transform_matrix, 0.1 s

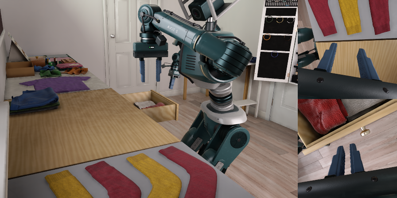R 55 -562 845, 22 11 -97, 4 -99 -11, 11. L 359 327 1125, -1 2 -100, 100 0 -1, 41. Base. Camera 519 1219 1337, -16 -94 -30, -99 17 1
right matrix: 0.975 0.038 0.221 0.055 0.013 -0.994 0.113 -0.562 0.224 -0.107 -0.969 0.845; gripper: 0.011
left matrix: -0.004 1.000 -0.014 0.359 1.000 0.005 0.021 0.327 0.021 -0.014 -1.000 1.125; gripper: 0.041
base: 0.000 0.000 0.000

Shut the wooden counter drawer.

right matrix: 0.953 0.156 0.261 0.045 0.122 -0.982 0.145 -0.564 0.279 -0.106 -0.955 0.836; gripper: 0.007
left matrix: -0.004 1.000 -0.014 0.360 1.000 0.005 0.022 0.327 0.022 -0.014 -1.000 1.125
